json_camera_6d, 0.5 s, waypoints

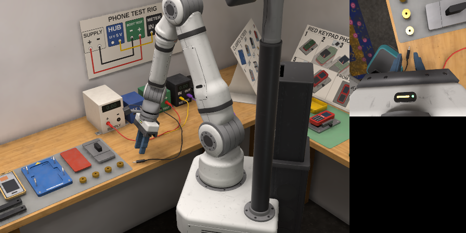R -128 116 1640, -26 90 34, -45 -43 78, 31. Base. Camera 976, -4 -87 -50
{"arm": {"position": [-0.128, 0.116, 1.640], "rotation": [-0.854, -0.052, -0.519, -0.450, -0.429, 0.783], "gripper": 0.031}, "base": [0.000, 0.000, 0.000]}

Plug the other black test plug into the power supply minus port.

{"arm": {"position": [-0.127, 0.158, 1.665], "rotation": [-0.854, -0.052, -0.518, -0.450, -0.428, 0.784], "gripper": 0.031}, "base": [0.000, 0.000, 0.000]}
